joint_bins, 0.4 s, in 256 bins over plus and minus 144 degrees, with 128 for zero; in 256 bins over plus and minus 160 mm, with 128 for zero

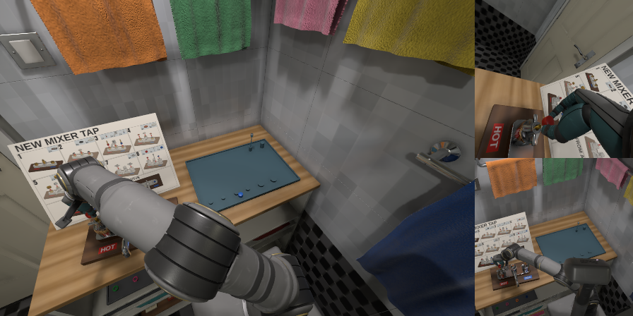R joints -77 26 -45 88 32 39 -22, 443 371 146, 0 -1 -100, 72 69 -1, 6, tips 12 27 104, 13 53 105, 6 37 53. Torso joints 467. Base. Camera 13 123 623, 65 -32 -69, -45 -90 0

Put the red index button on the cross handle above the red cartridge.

128 128 128 128 128 128 128 0 128 128 128 128 128 128 128 128 128 128 128 128 128
